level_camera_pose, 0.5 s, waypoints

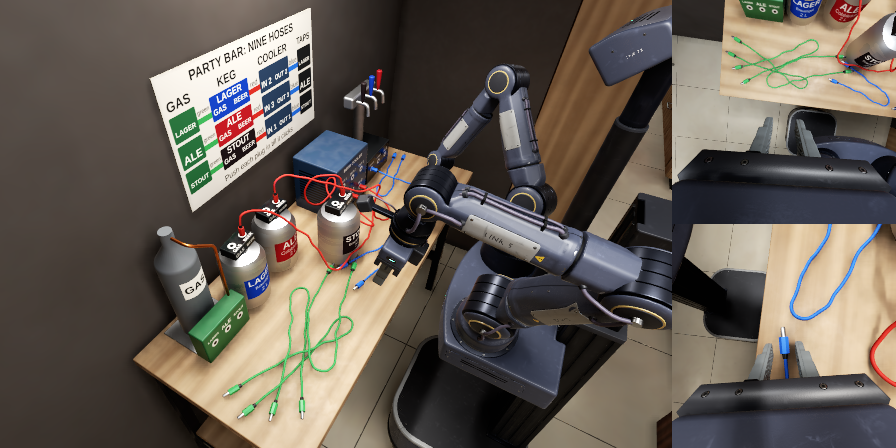R 322 946 1021, -14 91 -40, -95 0 33, 31. L 97 596 505, -23 97 12, 46 0 89, 31. Base. Camera 1759, 0 68 73, 100 -1 0
R581736505486591460405500533031 L524649376477597512546500589031 B500500500

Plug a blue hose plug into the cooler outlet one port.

R581740505486591460406500533031
